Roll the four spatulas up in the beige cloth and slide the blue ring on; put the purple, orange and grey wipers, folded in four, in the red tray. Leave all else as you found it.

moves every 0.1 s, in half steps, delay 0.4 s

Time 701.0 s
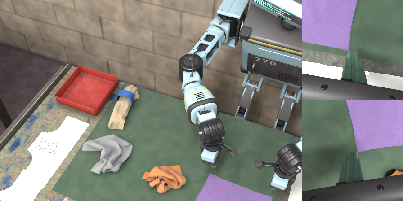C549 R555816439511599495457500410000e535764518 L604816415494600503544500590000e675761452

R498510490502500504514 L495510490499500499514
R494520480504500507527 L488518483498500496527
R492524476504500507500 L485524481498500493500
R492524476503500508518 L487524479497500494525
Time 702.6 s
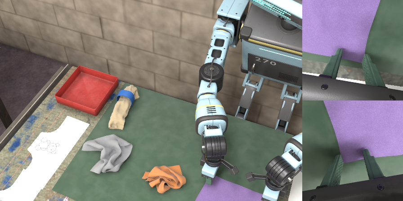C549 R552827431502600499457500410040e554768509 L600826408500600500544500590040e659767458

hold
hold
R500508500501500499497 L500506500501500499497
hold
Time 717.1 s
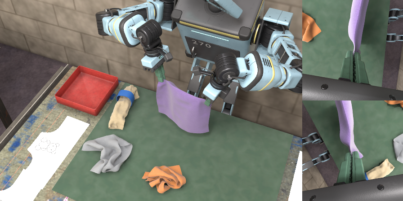C549 R507764504519597486439500421003e451741567 L547764474481597514561501579002e626742484

R524504533503520500500e499488507 L499504507500520500500
R525506532503520500500 L497504506499520499500e493496502
R522506532501520501500 L499506507499520499500e497488503
R524504533500520500500 L499504507500520500500e497486503
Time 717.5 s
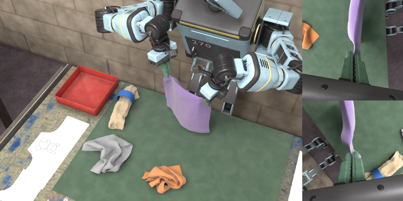C549 R512766512515597484427500431003e450740569 L546765476484597516572501569002e624743484

R525504532500520500500 L500506506500520500500
R525506532503520500500 L500506506500520500500
R525506532503520500500 L499504507500520500500
R522506529501518501500 L497504506499518499500
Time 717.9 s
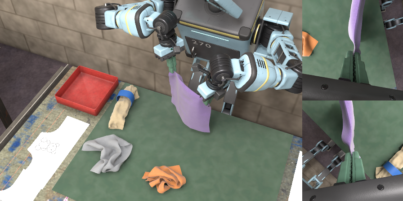C549 R517767518512598483419500442003e450737570 L546766477487598517581501559002e623742484

R512502517 L500504503499512499500
R503500506 L500502500e499494501
hold
hold
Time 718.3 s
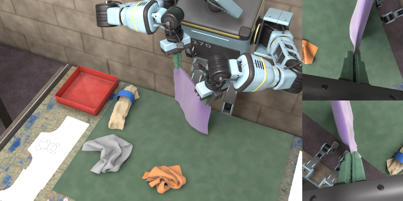C549 R523768526509598481410500457003e451734571 L546767479490598519590500544002e622742484

hold
hold
L503500500
hold
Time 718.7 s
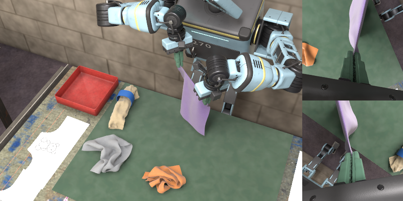C549 R524768527508598481409500458003e452734570 L546768479491598519591500541002e621741484

hold
hold
R497508500 L497506497
R493516499 L493514496
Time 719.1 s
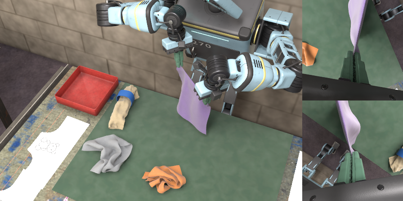C549 R524768527508598481409500458003e452733570 L546768479491598519591500541002e622741484

R490518496 L490520496
R490518496 L491520495
R491518497 L493520496
R491518497 L493518496
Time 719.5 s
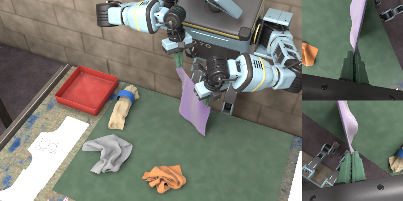C549 R524769527508598481409500458003e451734570 L546768479491598519591500541002e621741484

R487520493 L487518493
R481520491503502500500 L481518491499500499500
R478520491 L478520491
R478518491501500501500e493506507 L478520491497500500500
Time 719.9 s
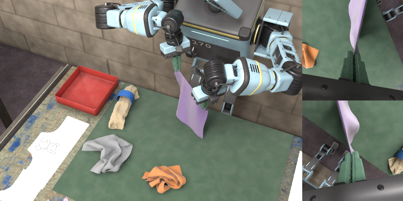C549 R522773526508598481409500458003e450737571 L544772478491598519591500541002e620744484

R480518492501500501500 L481520491497500500500
R480520492501500501500 L481520491497500500500
R480522492 L480520489499500499500
R478520491501502501500 L478520491497500497500
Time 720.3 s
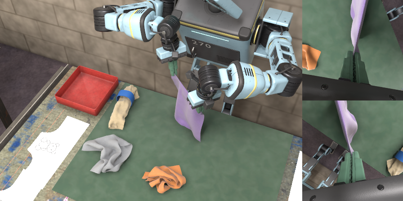C549 R518777525508598483409501459003e448740572 L540777476492598518591500541002e616745484

R474522490503502503500 L477524489496500499500
R473528488504500501500 L474528487496502499500
R473530488504500501500 L471530487496502499500
R471528487503500503500 L471530487496500499500e472504507
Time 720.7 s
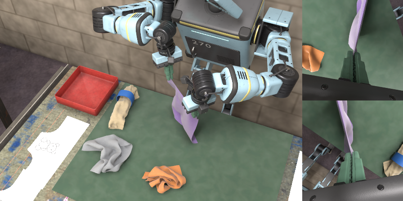C549 R513782522507598484409500459003e446743573 L535782474493598517591500541002e612747484

R471530487503500503500 L471530487496500499500
R473530488504500501500 L471528487496500499500
R473530488 L471530487496500499500
R471530487501502501500 L471528487496500499500
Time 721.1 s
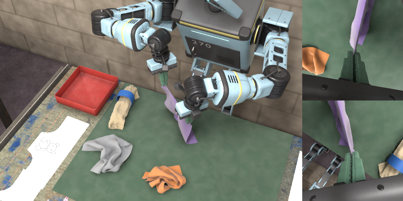C549 R507788520506599487409500459003e444746575 L529788471494599514591500541002e606749485

R470528488503502503500e496510504 L471528487496500499500
R471530490504500501500e497510503 L473530488496500499500
R473528488504500501500e497510503 L473530488496500499500
R471530487 L471528487496500499500
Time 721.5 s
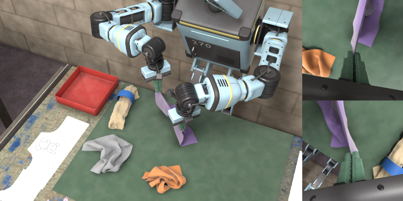C549 R501795517505599489409500459003e442751576 L523794468495599511591500541002e599751487

R471530487503500503500 L473530485496500499500
R474528490 L474528487496500499500
R484516493501500501500 L483516492
hold
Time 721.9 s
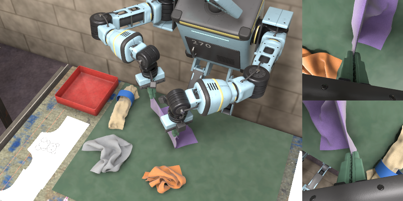C549 R494802514504600492409500459003e442753577 L516801465497600509591500541002e590754490

hold
hold
hold
L500500500
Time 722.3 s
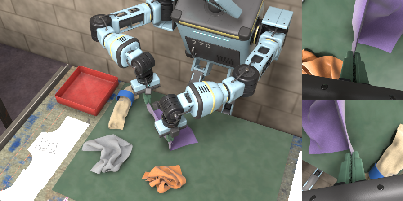C549 R490806512503600494409500459003e441756577 L512806463497600507591500541002e582756494

R494498497500502503500 L496498499497500503500
R487492493499502507500 L489492495495500506500
R483490492498500511500 L483488492493502510500
R481488494498500514500 L480490492493502510500
R481488491499500513500 L481490491492500509500
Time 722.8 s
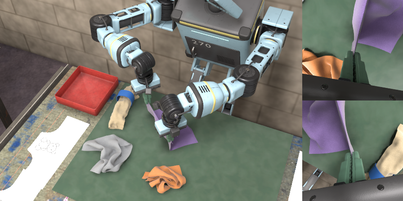C549 R490806512503600494409500459003e441756577 L512806463497600506591500541002e583756494

R481490491498500511500 L480488489490500510500
R480494492498502511500 L480492492492500512500
R479498494498502511500 L480500492493500510500
R479502494498500511500 L480504492493498507500
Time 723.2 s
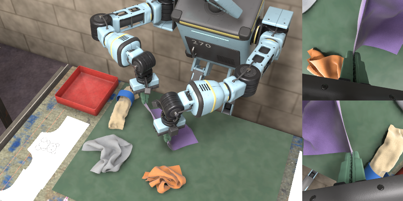C549 R487805511496600493409494459003e442754576 L509804462492600503591506541002e583756494

R480504495499500513500 L479504494493498507500
R481504494499502513500 L479504494492500509500
R481504494498502511500 L481504494492500509500
R486502495497500509500 L486502495493500507500
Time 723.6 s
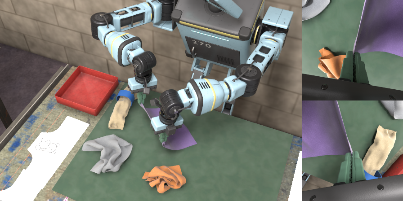C549 R482803509487599491410484460003e442752575 L504802460484599496590517540002e584755493

R493502499
hold
R500500500
hold
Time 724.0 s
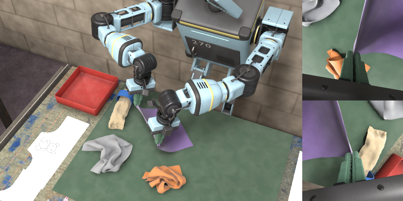C549 R478804507479597490411476460003e443752575 L500803459479597491589523540002e583756494

R501500501 L503502500
R511502505 L511504505
R523504511 L520504511e535494483
R529506513 L527506512
R529506513500502500500e505492494 L527504512501502501500
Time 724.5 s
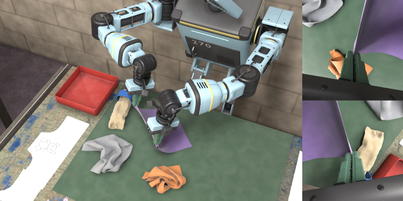C549 R477804507476597489412474460003e443752575 L499803458476597489588526539002e583756494

R526504513e505492494 L526506513
R526504513 L524506512
R524512512 L524514512
R522512509 L522512509
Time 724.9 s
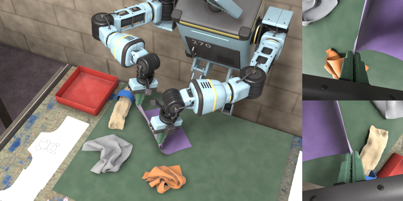C549 R481805509476596489412474460003e443752574 L503804460476596488588526539002e589756490

R520516511 L522516509
R519516509 L519514509
R522514509 L519514509
R522514509 L520514511
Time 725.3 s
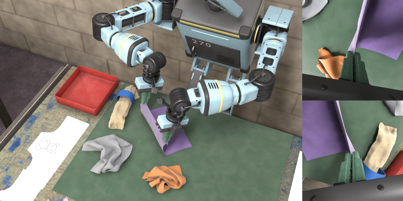C549 R487806512476597489412474461003e445751572 L508805463476596489588527539002e597756487

R522516509 L522516509
R520516508 L522516509501500499500
R517518508501502499500 L520518508503500497500
R517522508504502496500 L517522508501502496500
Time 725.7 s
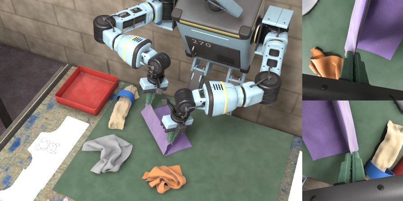C549 R491810514476597489412474461003e446753570 L512809465476596489588527539002e602758485

R517526508503500494500 L516526507503502494500
R516524507501500496500 L516524507503500494500
R517524508503500494500 L517524508503500494500
R519526509503500494500 L519526509503500494500
